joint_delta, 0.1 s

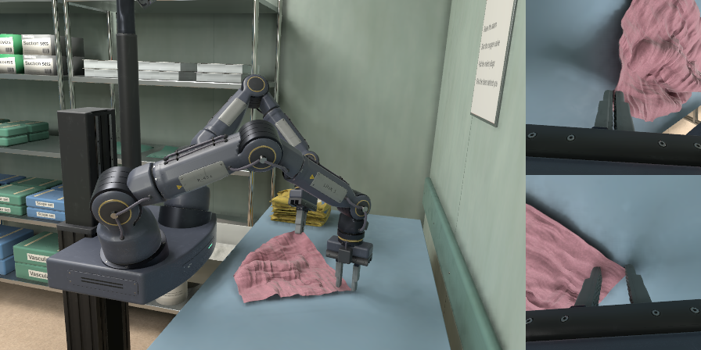R joints -22 74 5 58 -27 59 -37, 569 53 857, 0 0 -100, 97 -22 0, 31. L joints 48 34 31 110 -14 44 -30, 402 256 913, 0 -47 -88, -34 -83 44, 2. Torso joints 563. Base. Camera 615 -1033 1409, -25 94 -24, 96 26 3

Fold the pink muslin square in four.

R501502499502499495501500 L500500500500500500500503 B500500500
